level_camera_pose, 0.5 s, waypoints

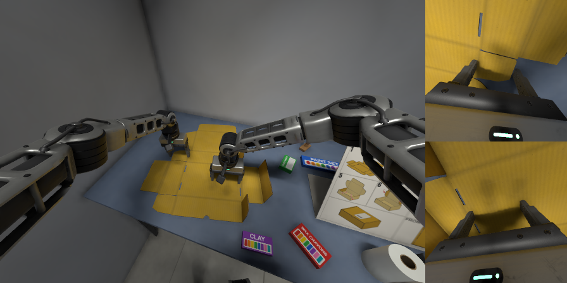R 55 527 312, 0 100 0, -99 0 12, 99. L -161 525 446, 9 100 -1, -99 9 11, 80. Base. Head -4 45. Camera 542, 0 70 71, 100 0 0
R514632328500600500401500512099 L460631361509600499401509511080 B500500500 E500500

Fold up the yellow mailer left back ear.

R514634328500600500401500512100 L463632361509600499401509512080
